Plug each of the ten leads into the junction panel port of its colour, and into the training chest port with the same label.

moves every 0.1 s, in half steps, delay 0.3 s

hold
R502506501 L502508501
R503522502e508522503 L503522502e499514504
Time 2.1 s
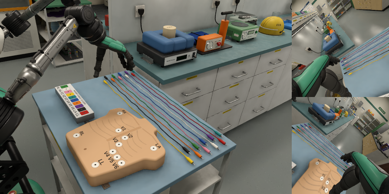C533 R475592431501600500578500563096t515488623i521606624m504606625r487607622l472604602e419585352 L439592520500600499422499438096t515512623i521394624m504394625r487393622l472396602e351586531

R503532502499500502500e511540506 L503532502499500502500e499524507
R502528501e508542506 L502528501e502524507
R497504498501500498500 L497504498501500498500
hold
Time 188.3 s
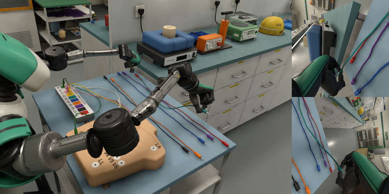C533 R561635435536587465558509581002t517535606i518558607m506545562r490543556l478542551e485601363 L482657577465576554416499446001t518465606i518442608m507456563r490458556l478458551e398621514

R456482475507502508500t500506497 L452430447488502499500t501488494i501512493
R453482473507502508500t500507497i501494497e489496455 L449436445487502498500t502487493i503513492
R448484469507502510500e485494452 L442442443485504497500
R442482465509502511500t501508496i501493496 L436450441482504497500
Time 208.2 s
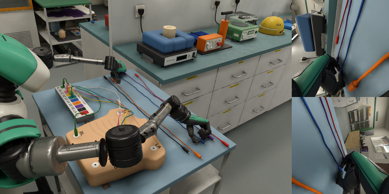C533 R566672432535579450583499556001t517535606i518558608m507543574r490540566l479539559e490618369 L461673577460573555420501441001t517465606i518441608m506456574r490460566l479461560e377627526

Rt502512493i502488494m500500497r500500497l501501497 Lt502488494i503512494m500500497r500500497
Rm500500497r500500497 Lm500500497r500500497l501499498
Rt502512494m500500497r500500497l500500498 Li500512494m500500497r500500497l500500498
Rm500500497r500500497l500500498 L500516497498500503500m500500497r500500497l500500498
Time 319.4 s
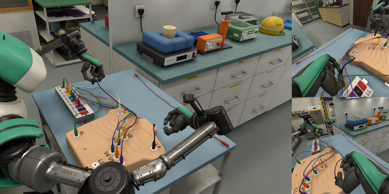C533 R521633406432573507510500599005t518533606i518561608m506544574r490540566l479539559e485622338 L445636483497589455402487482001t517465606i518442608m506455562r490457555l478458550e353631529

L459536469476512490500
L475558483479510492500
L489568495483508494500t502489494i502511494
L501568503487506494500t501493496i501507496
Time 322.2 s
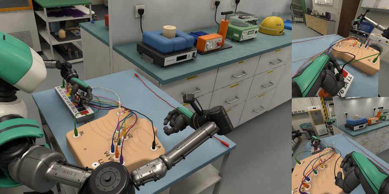C533 R521633406432573507510500599005t518533606i518561608m506544574r490540566l479539559e485622338 L433658470500566425400500501001t518465607i519443608m506454562r490457555l478458550e326636524

hold
hold
L500504500t502484491i503515491
L500506500t502481488i503518488
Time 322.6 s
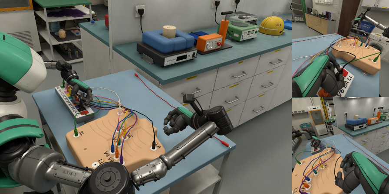C533 R521633406432573507510500599005t518533606i518561608m506544574r490540566l479539559e485622338 L433659470499566425400501501001t518465607i519443608m506454561r490457555l478458550e326636524

L498508499t502480488i504518488
L498508499
hold
L500508500
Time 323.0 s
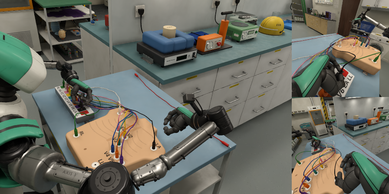C533 R521633406432573507510500599005t518533606i518561608m506544574r490540566l479539559e485622338 L433659470499566425400501501001t518465607i519443608m506454562r490457555l478458550e327637524

R500498500
L498508499
hold
hold
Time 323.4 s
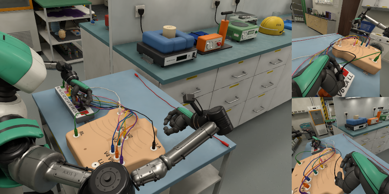C533 R521633406432573507510500599005t518533606i518561608m506544574r490540566l479539559e485622338 L433660470500566425400501501001t518465607i518443608m506454562r490457555l478458550e326637524

L500500500
hold
hold
hold
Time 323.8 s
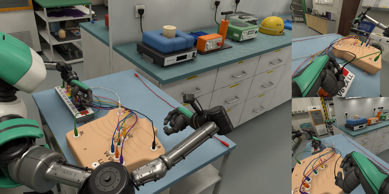C533 R521633406432573507510500599005t518533606i518561608m506544574r490540566l479539559e485622338 L433660470500566425400501501001t518465607i518443608m506454562r490457555l478458550e326637524

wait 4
Lt502480487
Lt502482489i504516489m500501502r500500501l500500501
Lt501490494i502508494m500502506r500502504l500501503
Lt500499499i500499499m500501508r500501506l500501505
Lt500502500i500497500m500501510r500502506l501502505
L500498500i499497500m500500508r500501503l501501503
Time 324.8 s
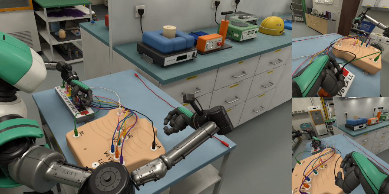C533 R521633406432573507510500599005t518533606i518561608m506544574r490540566l479539559e485622338 L433660470499566425400500501001t518465607i518443608m506455562r490457556l478458551e326637524

Lt499502500i499497500m500500505r500500502
L499486506506500501500i500499500m500499504r500500502l500500502
L497468514518500500500t500499500r500501504l501501503
L497466514518500500500t500499500m499500500r500501503
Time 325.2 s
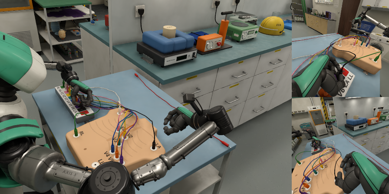C533 R521633406432573507510500599005t518533606i518561608m506544574r490540566l479539559e485622338 L433660470499566425400501501004t518466607i518439608m506457573r490459562l478460556e326637524

L498482508t501494497i501505497m500500497r500500501l501500500
Lt500498500i500503500m500500498l500500501
Lt500498499i500503499l500499500
Lt501492496i501508496m500500498r500500498l500500498
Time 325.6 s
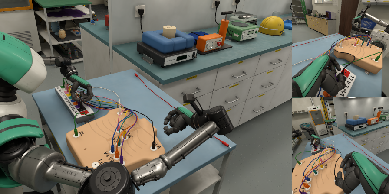C533 R521633406432573507510500599005t518533606i518561608m506544574r490540566l479539559e485622338 L433655473499573432400500501003t517466606i518439608m506456575r490460566l479461559e327635524

Lt500501500i500500501m500500501r500500501l500500501
Lt501497499i501505499m500500499r500500499l500500499
Lt499503503i499498503m500500502r500500501l500500501
Lt500497499i501504498m500500499r500500499l500500499
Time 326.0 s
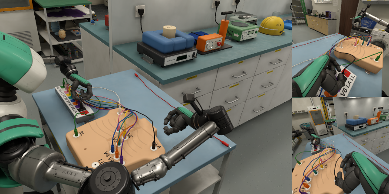C533 R521633406432573507510500599005t518533606i518561608m506544574r490540566l479539559e485622338 L433655473499573432400500501000t518461604i519444606m506456573r490460565l479461559e327636524

Lt499502502i499497502m500500501r500500501l500500501
hold
hold
L502498487i500499500
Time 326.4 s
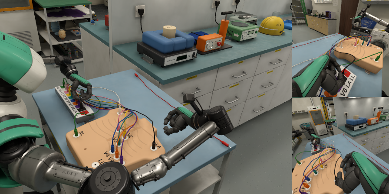C533 R521633406432573507510500599005t518533606i518561608m506544574r490540566l479539559e485622338 L433655473499573432400500501000t518460605i519446606m506456573r490460565l478461559e327636524

L502500479t500501500
L502510483
L499520493
L498522499
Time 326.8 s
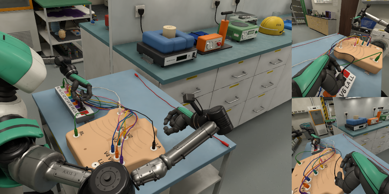C533 R521633406432573507510500599005t518533606i518561608m506544574r490540566l479539559e485622338 L433655472499573432400500501000t517462607i519443608m506456574r490460566l478461559e328636524

L499524502
L499528502
L500526500t498497498i500503499m500500499r500500499l501500499
L500524500t499492497i501507498m500500497r500500497l501500497
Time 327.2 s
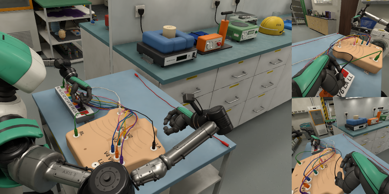C533 R521633405432573507510500599005t518533606i518561608m506544574r490540566l479539559e485622338 L433658470500573432400501501000t520463605i519444607m506456574r490460566l478461559e328637524

Lt499487494i502512495m500500497
Lt500482491i503516492m500500497r500500497l501500497
Lt500481490m500500497r500500497
L499520502t500481491l500500498
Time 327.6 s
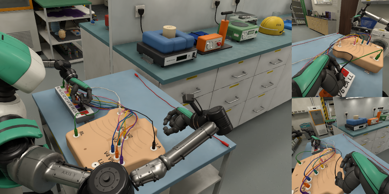C533 R521633405432573507510500599005t518533606i518561608m506544574r490540566l479539559e485622338 L433659470500573432400501501000t520463604i519444605m506456572r490460564l479461557e328637524

L499512502t499486494i502511495m500501500r499500500l500499500
L499502502t498497499i500502500m500500502r500500502l500500502
L500494500t498504502i499495502m500499503r500500504l500502503
L499486497t498506502i499494502m500499503r500499503l500501503
L502478481t498506502r500500502
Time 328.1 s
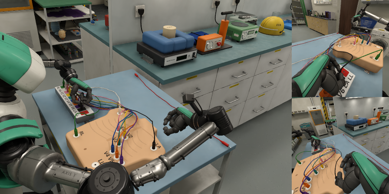C533 R521633405432573507510500599005t518533606i518561608m506544574r490540566l479539559e485622338 L433659470500573432400501501000t520463605i519444606m506456569r490460561l479460555e328637524

L508474464t499503500m500500502r500500502
L524482460t499500500l500500501
L539492470t500499500m500501501
L549498499
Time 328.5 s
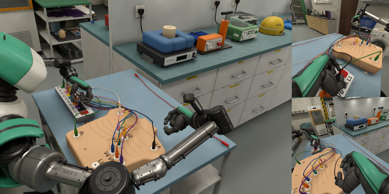C533 R521633406432573507510500600005t518533606i518561608m506544574r490540566l479539559e485622338 L433656469499573432400500501006t518468607i518438608m507456573r490460565l479461558e329637525

L551496527
L546486542e538506505
L535476543
L518470536t500500499
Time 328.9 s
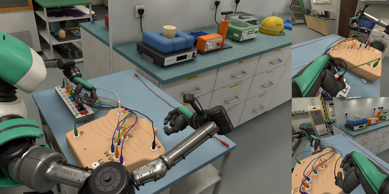C533 R521633406432573507510500599005t518533606i518561608m506544574r490540566l479539559e485622338 L442654465499573432400500502006t517468607i518438608m507457574r490460566l478461559e343643527

L501470525
L496480513
hold
hold
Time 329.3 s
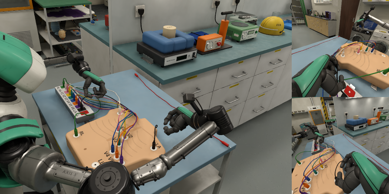C533 R521633406432573507510500600005t518533606i518561608m506544574r490540566l479539559e485622338 L448649472499573432400500501006t518468607i518438608m507457574r490460566l478461559e347643528

hold
hold
Lt499499500
Lt499500500
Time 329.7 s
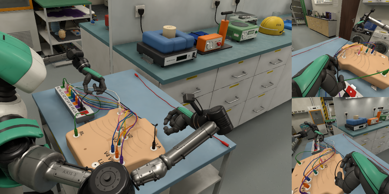C533 R521633406432573507510500599005t518533606i518561608m506544574r490540566l479539559e485622338 L448647474499573432400500501006t518468606i518438608m507457574r490460566l478461559e347642528

R504500502499500497500 L499496511t499506501i499495500
R512500503496502494500 L501490530502500501500t499507501
R519498507494506488500 L501480545506498501500t500506500
R528498511493508483500 L500470551513496502500t500502499i500501500
R535498515489510477500 L506464556521494503500t501495500i501505500
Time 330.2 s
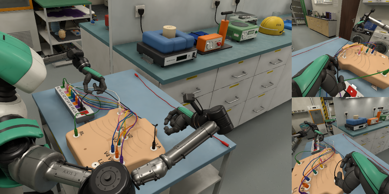C533 R522633406433574507510500599005t518533606i518561608m506544574r490540566l479539559e485622338 L448647476499573432400500501011t517472607i517435608m507457574r490460566l478461559e347642528

R542498518486512473500 L513462564526494506500
R550498520486514473500 L527470573531492509500t500496500
R557500521487514472500 L540482584534492508500t500497500
R558502522485514471500 L546490589537492507500
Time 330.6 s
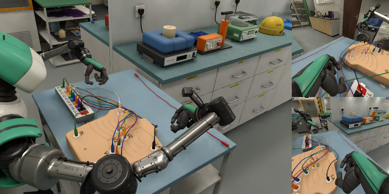C533 R529633408444583505517505598005t518533606i518561608m506544574r490540566l479539559e486620341 L449640488500581441400498498011t517473607i518436608m507457574r490460566l478461559e349639528

R558502522484514470500 L549494591539490508500t500496497i501506497r500500499e557468497
R558502523484514470500 L551496591539490508500t502486492i503515491m500500497r500500497l501499498e556464494
R558502523486514469500 L551496591539490508500t500501500i499499500m500500501r499500500l501500500e554468490
R558508523486514469500 L550502589539490506500m500500501r500500501l500500501e554470489
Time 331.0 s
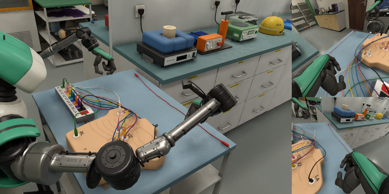C533 R542634413463593501529511595005t518533606i518561608m506544574r490540566l479539559e487616349 L457637507497593463401493491006t518468607i518438608m507457574r490460566l478461559e360634529

R557512521486514469500 L550508584539490506500t499507504i498491505
R554520522486514469500 L548514581539492508500i499497501
R551526523484514468500e502494519 L545520577539492508500
R549532524484514470500e500498518 L542528574539490506500
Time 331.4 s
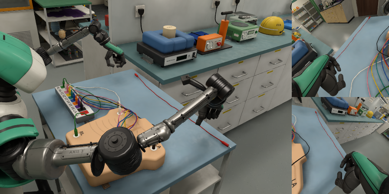C533 R555635417484598493541514590005t518533606i518561608m506544574r490540566l479539559e488612357 L468637528493599489402491482003t518467606i518440607m507457574r490460566l479461559e372627527

R547536523484514468500e502502514 L541534571539490506500
R545546522484514468500 L540546568539492508500
R544546524484514468500 L542544565539492506500
R543552521484514468500 L539552561539492506500
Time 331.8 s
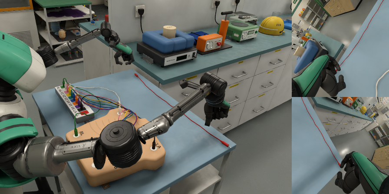C533 R568642422507598480555513583005t518533606i518561608m506544574r490540566l479539559e488611363 L478644547485597518405491472006t517468607i518438607m507457574r490460566l478461560e384624523

R543554521484516468500 L537554560538492505500
R542556523486514469500 L537554560537492507500
R541554522486514469500 L537554560537492507500
R536546517486512473500 L533546551533494505500
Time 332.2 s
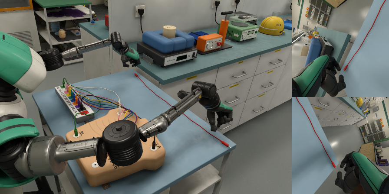C533 R578651426525592469564509576005t518533606i518561608m506544574r490540566l479539559e489613366 L485652560479589540407494465006t517468607i518438607m507457574r490460566l478461560e390625520

R527536513490510480500 L526538539525496503500
R516522508494506486500 L515524523516498503500
R505508503
hold
